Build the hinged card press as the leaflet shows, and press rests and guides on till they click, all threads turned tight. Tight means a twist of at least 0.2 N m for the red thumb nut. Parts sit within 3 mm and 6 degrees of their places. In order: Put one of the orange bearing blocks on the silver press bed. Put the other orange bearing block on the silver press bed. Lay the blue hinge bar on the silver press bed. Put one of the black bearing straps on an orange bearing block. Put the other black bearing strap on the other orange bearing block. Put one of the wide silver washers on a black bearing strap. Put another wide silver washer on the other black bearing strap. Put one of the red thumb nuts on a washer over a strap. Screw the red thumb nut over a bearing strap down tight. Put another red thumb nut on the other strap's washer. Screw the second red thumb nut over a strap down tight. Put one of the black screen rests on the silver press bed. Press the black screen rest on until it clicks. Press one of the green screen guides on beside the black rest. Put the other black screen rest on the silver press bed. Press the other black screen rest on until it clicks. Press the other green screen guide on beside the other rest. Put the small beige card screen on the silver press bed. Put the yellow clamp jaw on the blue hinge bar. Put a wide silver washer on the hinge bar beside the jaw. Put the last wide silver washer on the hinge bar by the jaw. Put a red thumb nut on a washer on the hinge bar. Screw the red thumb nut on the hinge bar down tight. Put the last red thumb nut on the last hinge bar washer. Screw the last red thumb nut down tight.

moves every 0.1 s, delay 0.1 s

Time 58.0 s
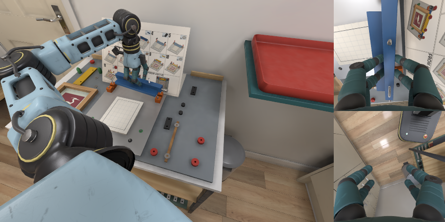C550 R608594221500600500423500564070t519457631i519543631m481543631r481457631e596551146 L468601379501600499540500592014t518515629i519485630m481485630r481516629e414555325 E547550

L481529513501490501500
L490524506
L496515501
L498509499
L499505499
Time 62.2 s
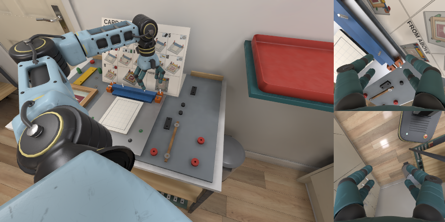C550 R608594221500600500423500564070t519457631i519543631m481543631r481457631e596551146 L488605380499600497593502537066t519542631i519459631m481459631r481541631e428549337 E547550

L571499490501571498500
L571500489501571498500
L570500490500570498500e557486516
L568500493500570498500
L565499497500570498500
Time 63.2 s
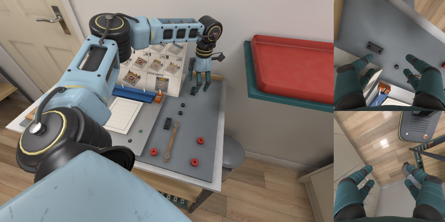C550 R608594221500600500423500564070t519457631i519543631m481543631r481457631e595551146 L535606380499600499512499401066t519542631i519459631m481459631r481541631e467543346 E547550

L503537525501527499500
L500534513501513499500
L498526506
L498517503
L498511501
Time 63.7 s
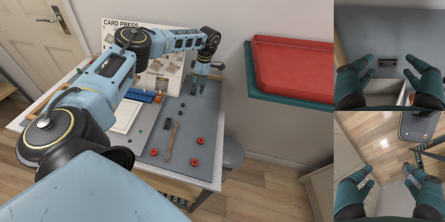C550 R608594221500600500423500564070t519457631i519543631m481543631r481457631e595551146 L538618390500600499472499404066t519542631i519459631m481459631r481541631e477550345 E547550

L499507500
hold
L499502499
hold
hold
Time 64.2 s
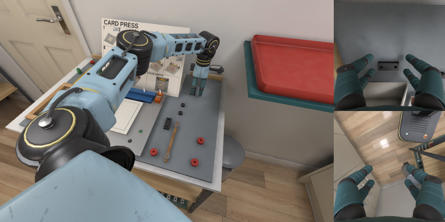C550 R608594221500600500423500564070t519457631i519543631m481543631r481457631e595551146 L538621390500600500472500404066t519542631i519459631m481459631r481541631e478552345 E547550

hold
L499506501
L500513501500501500500
L500516501
L500514500
hold
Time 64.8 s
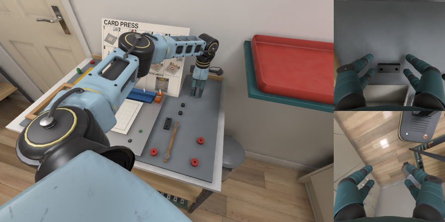C550 R608594221500600500423500564070t519457631i519543631m481543631r481457631e595551146 L538625390500600500471499404066t519542631i519459631m481459631r481541631e479554344 E547550

L499504499
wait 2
L499501500500500500500m500499501
Li500500501r500501501
Lt500493500i500507500m500506500r500494500
Lt500487500i500512500m500512500r500488500
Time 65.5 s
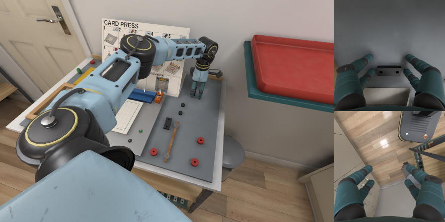C550 R608594221500600500423500564070t519457631i519543631m481543631r481457631e595551146 L538626391500600500471500404067t519542631i519458631m481459631r481541631e479554345 E547550

Lt500488500i500512500
Lt500495500i500510500m500510500r500490500
Lt500497500i500505500m500501500r500499500
Lt500500501i500502500
Lt500495500i500507499m500508499r500492499
Lt500491498i500515497m500515497r500485497
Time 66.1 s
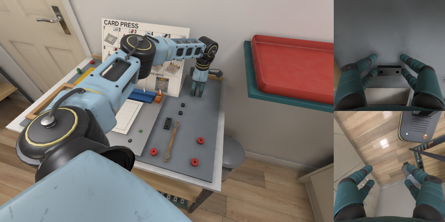C550 R608594221500600500423500564070t519457631i519543631m481543631r481457631e595551146 L538626391500600500471500404044t519529631i519468631m481465631r481534631e479554345 E547550

L499501499t500488497i500519496m500521496r500480496
L499496499
L498488499t500507502i500493502m500507500r500495500
L498477499i500488503m500508500r500494500
L498477498t500508502m500509500r500493500
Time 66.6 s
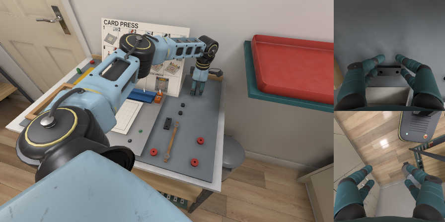C550 R608594221500600500423500564070t519457631i519543631m481543631r481457631e595551146 L538624390500600500471500404026t519523630i519480629m481466631r481534631e479554344 E547550

L499484498m500511499r500491500
Lm500511499r500489499
Lm500512498r500488499
Lm500513498r500487498
Lm500514498r500486498
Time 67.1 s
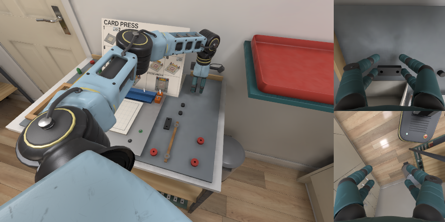C550 R608594221500600500423500564070t519457631i519543631m481543631r481457631e595551146 L538620390500600500471500404039t519528631i519472631m481467632r481534632e478551345 E547550

Lm500515498r500485498
Lm500516497r500483497
Lm500517497r500482497
L499493499m500518496r500481496
L499483499m500519496r500480496
L496467496500497500500m500520496
L492452493500493500500m500521495r500479495
L482450484500483500500m500522495r500478495
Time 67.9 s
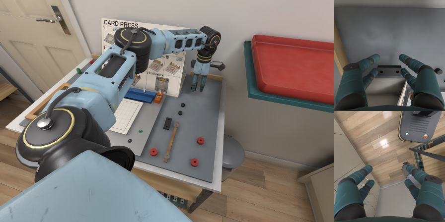C550 R608594221500600500423500564070t519457631i519543631m481543631r481457631e595551146 L538616390500600500472500404039t519528631i519472631m481467632r481534632e477550345 E547550

L471456474500471499500r500477494
L458470471499459499500m500523494r500476494
L447483474499452499500m500524494r500475494
L440493482498448499500m500525493r500474493
L435498490498446500500m500526493r500473493
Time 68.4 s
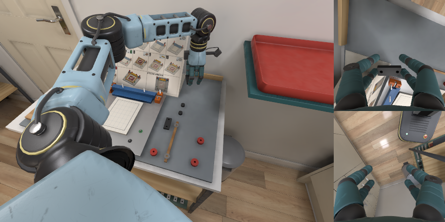C550 R608594221500600500423500564070t519457631i519543631m481543631r481457631e595551146 L524600381501600501517500401039t519528631i519472631m481467632r481533632e453543345 E547550

L433500498498445500500m500527492r500472492
L431500504498445500500m500528492
L430500508498445500500r500471491
L429500510498445500500m500529491r500470491
L428500511498445500500m500530491r500469490
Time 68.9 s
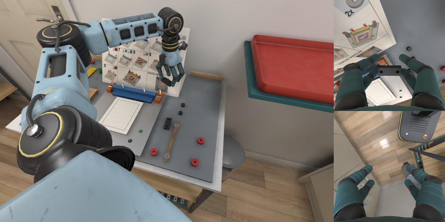C550 R608594221500600500423500564070t519457631i519543631m481543631r481457631e596551146 L501600381502600500574498433039t519528631i519472631m481467632r481533632e435547340 E547550

L428500511498445500500m500531490r500468490
L429500511498445500500m500532490
L429500511498445501500m500533489r500467489
L429500511497446501500r500466488e474512477
L429500511497446501500m500534488r500465488e478513479
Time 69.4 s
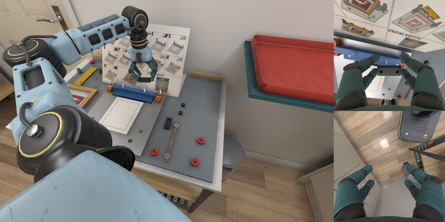C550 R608594221500600500423500564070t519457631i519543631m481543631r481457631e596551146 L474600386504600499600496501039t519528631i519472631m481467632r481533632e420552331 E547550

L429500512498446501500m500535488e482512481
L429499512498446501500m500536487r500464487e485511483
L429501511497446501500r500463486
L430504511497446501500m500537486r500462486
L437510509497452501500m500538485r500462485
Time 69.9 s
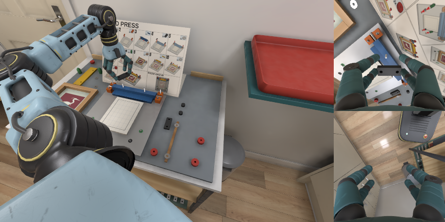C550 R608594221500600500423500564070t519457631i519543631m481543631r481457631e596551146 L443600392505600498568498574039t519528631i519472631m481467632r481533632e412557322 E547550

L449516508498461501500r500461485
L465519505499474501500m500539485
L481519502500485501500r500460484
L492515500m500540484r500459484
L497510499
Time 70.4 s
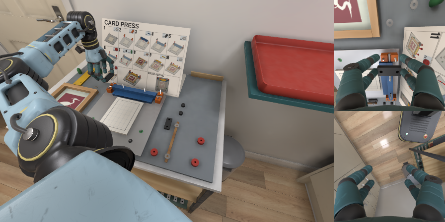C550 R608594221500600500423500564070t519457631i519543631m481543631r481457631e596551146 L428606394506600497531501595039t519528631i519472631m481467632r481533632e410557321 E547550

L499507499m500541484r500458483
hold
L500502499m500542483r500457483
hold
Lm500543483
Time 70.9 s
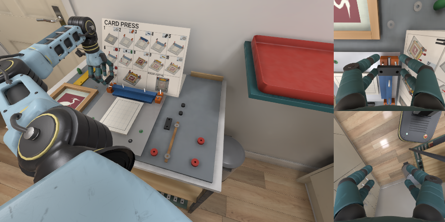C550 R608594221500600500423500564070t519457631i519543631m481543631r481457631e596551146 L427609394505600498529501596039t519528631i519472631m481467632r481533632e410558320 E547550

hold
hold
hold
hold
hold
L500499498
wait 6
L501502499501500502500
L501506499501500504500
L501512499501500504500
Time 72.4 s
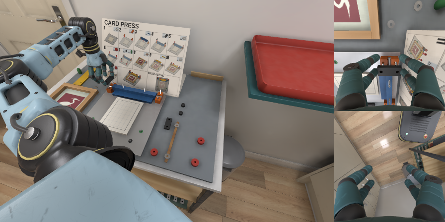C550 R608594221500600500423500564070t519457631i519543631m481543631r481457631e596551146 L427610394504600498529501596039t519528631i519472631m481467632r481533632e410558320 E547550

L501517499501500503500e500504499
L500518499
L500516499
L500510499
hold
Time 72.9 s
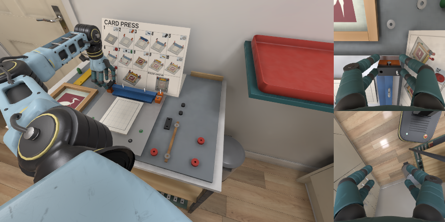C550 R608594221500600500423500564070t519457631i519543631m481543631r481457631e596551146 L427616394501600499529501596039t519528631i519472631m481467632r481533632e410558320 E547550

hold
L499500499
hold
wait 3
L500497499t500513500i500487500m500532489r500468489
L500495499t500514500i500486500m500530490r500470490
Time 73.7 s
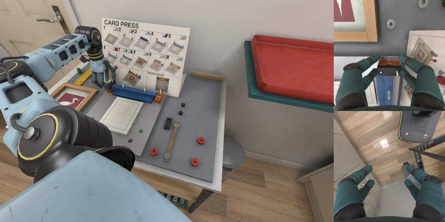C550 R608594221500600500423500564070t519457631i519543631m481543631r481457631e596551146 L427617394501600499529501596040t519528631i519472631m481467632r481533632e410558320 E547550

L500491499m500528491r500472491
L501487498500501500500m500527492r500473492
L505478495500506500500m500525492r500475492
L511470490500514501500m500524493r500476493
L525467481501531502500m500522493r500477493
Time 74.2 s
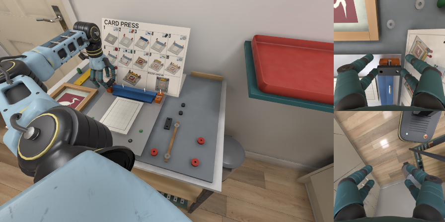C550 R608594221500600500423500564070t519457631i519543631m481543631r481457631e596551146 L428611393501600499534501594066t519541631i519459631m481468631r481534631e410558320 E547550

L538469471501547504500m500520494r500478494e494502492
L548478463500559505500m500519495r500480495e494504491
L552488460499565505500m500518495r500482495e496504494
L553495459497568505500m500516496r500483496e499502498
L554498458496569505500m500515497r500485497
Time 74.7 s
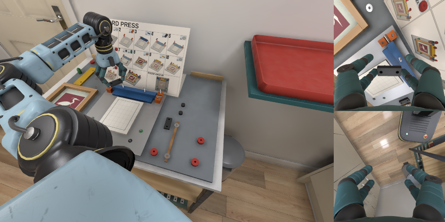C550 R608594221500600500423500564070t519457631i519543631m481543631r481457631e596551146 L443603383494600501584504555066t519542631i519459631m481467630r481533631e408559317 E547550

L554499457495570506500m500514497r500486497
L555500457494570506500m500512498r500488498
L555500457493569507500m500511499r500489498
L555500457492569507500m500509499r500491499
L555500457491569507500m500508499r500492499
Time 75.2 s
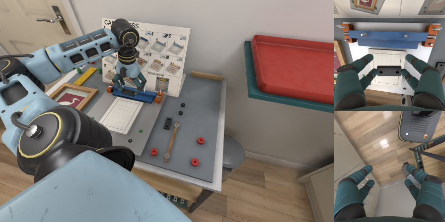C550 R608594221500600500423500564070t519457631i519543631m481543631r481457631e596551146 L464603367487599504593514465066t519542631i519459631m481466631r481533630e409557320 E547550

L555501457489569507500m500507499r500494499
L554502457488568507500m500505500r500495500
L554505458488568508500m500504500r500496500
L551515459487564508500m500503500r500498500
Re500500500 L547525463488559507500m500502500r500499500e547489531
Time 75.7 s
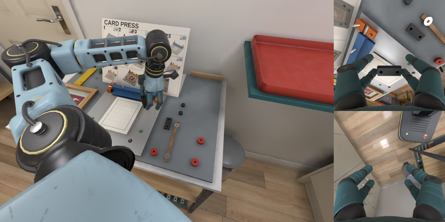C550 R608594221500600500423500564070t519457631i519543631m481543631r481457631e596551146 L488604350479598506517510402066t519542631i519459631m481465631r481534631e424551334 E547550

L535534471490544505500m500500501r500501500
L522536481493529503500m500499500r500501500
L510532490m500498500r500502500
L503525495498507500500m500497500r500503500
L501516498m500495500r500505500
